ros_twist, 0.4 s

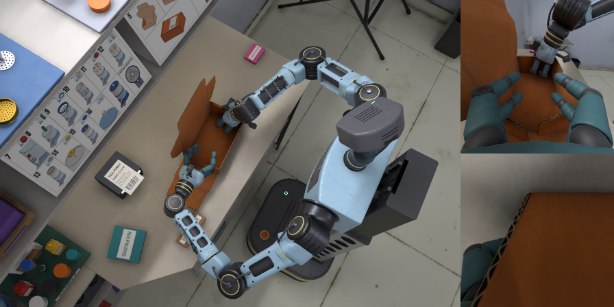R 501 -84 4, 41 -11 -91, -2 99 -12, 9, tips 19 -14 108, 19 12 106, -19 8 106, -19 -14 107. L 480 108 94, 5 -98 -17, -100 -5 1, 51, tips 19 33 131, 19 -34 132, -19 -32 131, -19 32 131. Base. Camera 225 529 1491, 12 -31 -94, -88 -48 5

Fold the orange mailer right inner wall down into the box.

right_twist: {linear: {x: 0.000, y: -0.001, z: -0.004}, angular: {x: 0.00, y: 0.00, z: 0.00}}
right_gripper: {position: 0.009}
right_thumb: {thumb_x: 0.000, thumb_y: 0.000, thumb_z: 0.000}
right_index: {index_x: 0.000, index_y: 0.000, index_z: 0.000}
right_middle: {middle_x: 0.000, middle_y: 0.000, middle_z: 0.000}
right_ring: {ring_x: 0.000, ring_y: 0.000, ring_z: 0.000}
left_twist: {linear: {x: 0.000, y: 0.000, z: 0.000}, angular: {x: 0.00, y: 0.00, z: 0.00}}
left_gripper: {position: 0.051}
left_thumb: {thumb_x: 0.000, thumb_y: 0.000, thumb_z: 0.000}
left_index: {index_x: 0.000, index_y: 0.000, index_z: 0.000}
left_middle: {middle_x: 0.000, middle_y: -0.005, middle_z: 0.001}
left_ring: {ring_x: 0.000, ring_y: 0.004, ring_z: -0.002}
cmd_vel: {linear: {x: 0.000, y: 0.000}, angular: {z: 0.000}}
